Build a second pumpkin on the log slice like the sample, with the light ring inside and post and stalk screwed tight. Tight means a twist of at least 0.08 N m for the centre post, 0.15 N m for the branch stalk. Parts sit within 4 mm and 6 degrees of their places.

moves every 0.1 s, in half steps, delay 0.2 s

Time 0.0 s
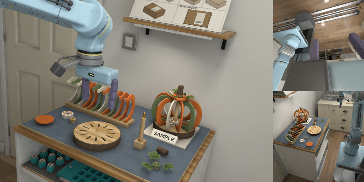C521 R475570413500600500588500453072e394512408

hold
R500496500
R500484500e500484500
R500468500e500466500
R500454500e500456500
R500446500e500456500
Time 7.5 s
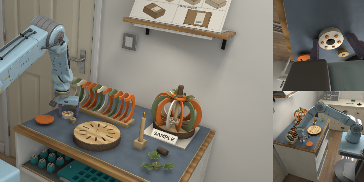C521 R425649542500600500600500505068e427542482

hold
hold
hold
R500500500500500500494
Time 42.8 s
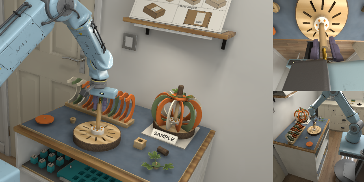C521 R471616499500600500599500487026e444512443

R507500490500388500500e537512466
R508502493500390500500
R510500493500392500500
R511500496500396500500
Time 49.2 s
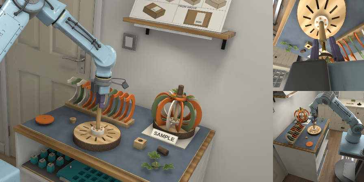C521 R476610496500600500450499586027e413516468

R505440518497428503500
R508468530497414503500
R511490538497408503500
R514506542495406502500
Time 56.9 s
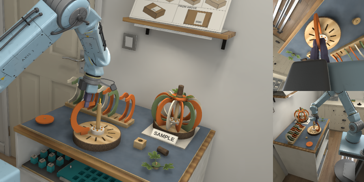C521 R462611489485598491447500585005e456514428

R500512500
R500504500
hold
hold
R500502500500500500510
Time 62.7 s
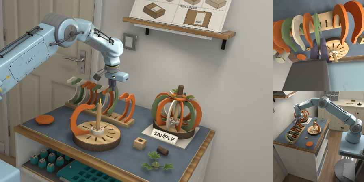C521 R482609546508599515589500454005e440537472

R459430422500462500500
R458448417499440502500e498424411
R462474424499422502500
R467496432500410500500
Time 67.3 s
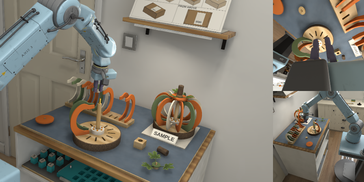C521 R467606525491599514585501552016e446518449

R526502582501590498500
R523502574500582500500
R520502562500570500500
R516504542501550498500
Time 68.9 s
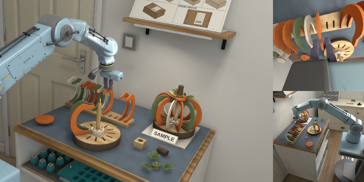C521 R476613552508599515589500454016e436538475

R501512498
hold
hold
R500500500500500500484
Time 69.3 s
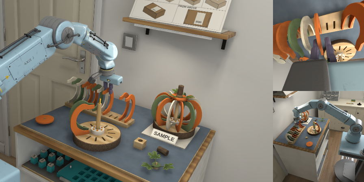C521 R476617552508599515588500453016e437540476

hold
hold
hold
hold
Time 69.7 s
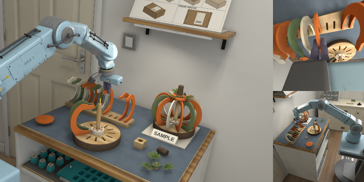C521 R476617552508599515588500453005e437540476

hold
hold
hold
R500484500
R499470497
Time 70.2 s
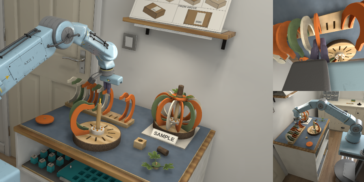C521 R476617552508599515588500453005e437540476

R490460482500498500500
R480458462500496500500
R467458437500488500500
R458462417500480500500
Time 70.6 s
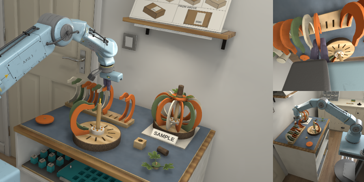C521 R476612550508599515589500454005e436536474

R454468407500456500500
R461476403500428500500
R470486412499412502500e533452414
R478494427499406502500
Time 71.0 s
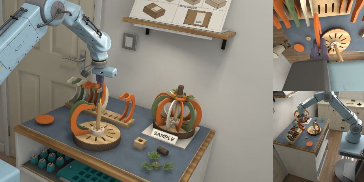C521 R468603534505598517596500471005e432517460

R484500438499402502500
R487502441500400500500
R490506445500404500500
R493510448500412500500
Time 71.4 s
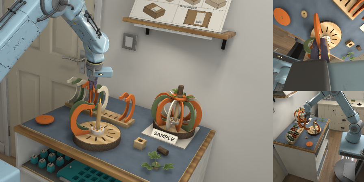C521 R462602517493599516592500539005e440510444

R494520464499438502500
R498528481500466500500
R499526493500486500500
R499514497
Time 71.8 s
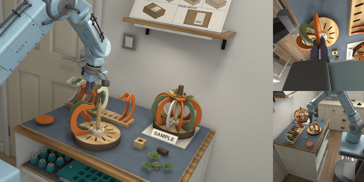C521 R461604506485599509552500586005e446510436

R500506500
hold
hold
hold
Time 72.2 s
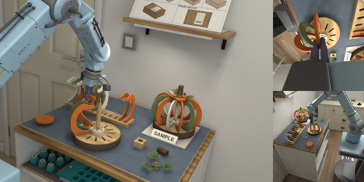C521 R460608505485599508546500589005e448512437

R500506500
R501512498499500497500
R501518498
R498520499
R500520500
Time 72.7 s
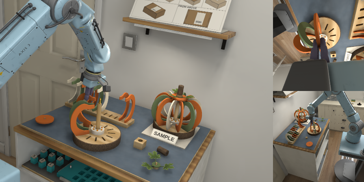C521 R460609505485599507546500589005e448512437

R500518500
R500512500
hold
hold
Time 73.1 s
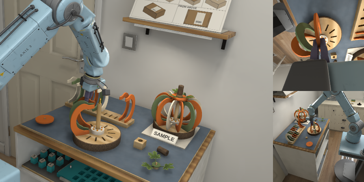C521 R460613505486599507546500589005e449514439

R500500500500500500510
hold
hold
R499496497
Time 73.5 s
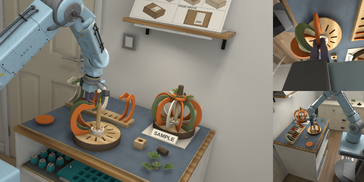C521 R460614505486599507546500589007e449514439

R499484497
R500470500500502500500
R501464512500512500500
R503466528500526500500
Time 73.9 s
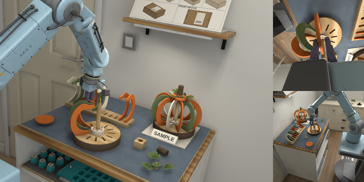C521 R460612505486599507546500589016e449513438

R509480557500548500500
R515494584500570500500
R517504602500586500500
R518502609502596501500
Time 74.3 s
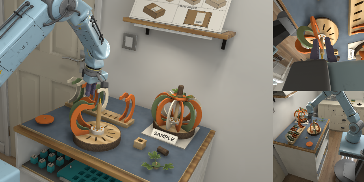C521 R461606511488599510564500577016e445512441

R520502615502600501500
R521502613500600500500
R518502600501590498500
R516502586501576498500
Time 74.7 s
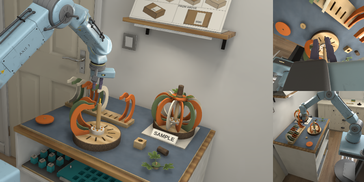C521 R465606534496599516598501518016e439520458

R513504563501556498500
R508506541500536500500
R504506520500518500500
R502508505500506500500
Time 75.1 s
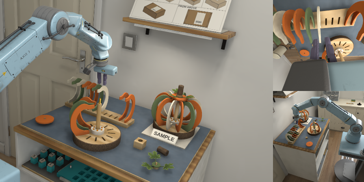C521 R468607553506599515592500462016e432533474

R502506501
hold
hold
hold
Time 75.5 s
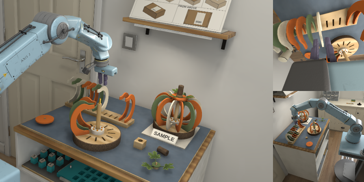C521 R469608556507599515589500454016e432537477

R500508500
R501518498
R501530498
R503534499
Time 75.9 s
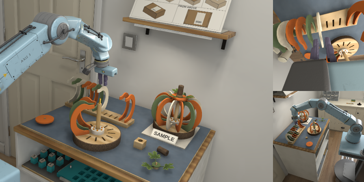C521 R469609556508599515589500454016e432537477

R503530499501500498500
R501522498
R500510500
R500504500
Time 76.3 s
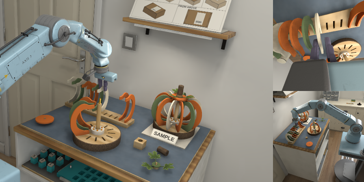C521 R470616555508599515589500454016e433539478

hold
R500500500500500500484
hold
hold
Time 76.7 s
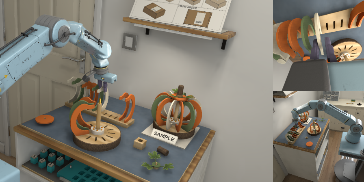C521 R469616555508598515589500454016e433539478

hold
hold
hold
hold
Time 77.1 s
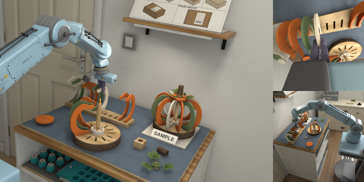C521 R470616555508599515589500454005e433540478

hold
R500486500
R499472497
R491460485
R484456468500498500500
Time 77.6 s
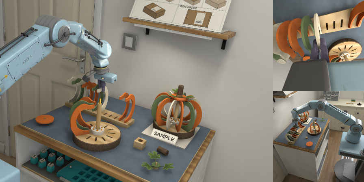C521 R470616555508599515589499454005e433539478

R477458439500486500500
R475464414500470500500
R480472399499446502500
R489480394499424502500
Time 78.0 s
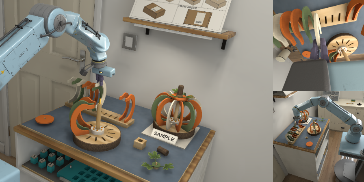C521 R466607548508598516591499458005e431528471

R501490397499414502500
R506496404500412500500
R508504420500420500500
R506510439499438502500
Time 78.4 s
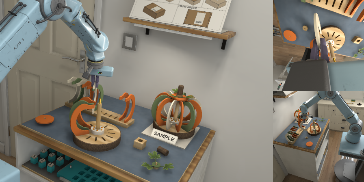C521 R464602526499599517600500508005e436513452

R503520464499462502500
R503526484500482500500
R502522496
R501512498
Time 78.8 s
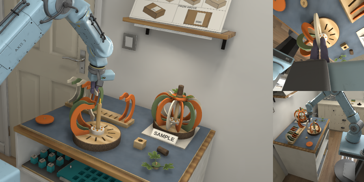C521 R465605512490598514585500553005e444511441

hold
hold
hold
R499504502495500498500
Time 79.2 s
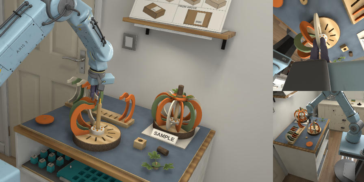C521 R466608511491599514584500554005e444512442

R499506502492500494500
R498506504494500495500
R500502500495500496500
hold
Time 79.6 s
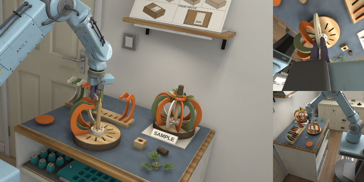C521 R465609512493599511584500554005e443512444

hold
hold
R499506502
R497514503
R497518501
